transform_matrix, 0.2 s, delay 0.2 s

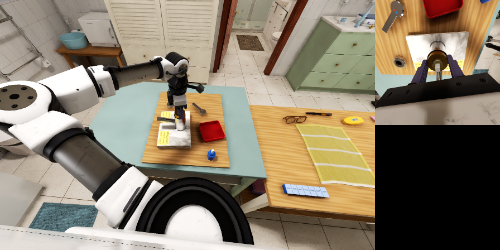R 670 79 155, 0 -1 -100, -96 -27 0, 47. Camera 244 7 619, 61 6 -79, 9 -100 0
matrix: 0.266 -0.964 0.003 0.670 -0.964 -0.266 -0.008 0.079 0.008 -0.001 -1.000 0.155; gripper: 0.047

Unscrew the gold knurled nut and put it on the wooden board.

matrix: 0.511 -0.859 -0.005 0.670 -0.859 -0.511 0.000 0.083 -0.003 0.004 -1.000 0.155; gripper: 0.062
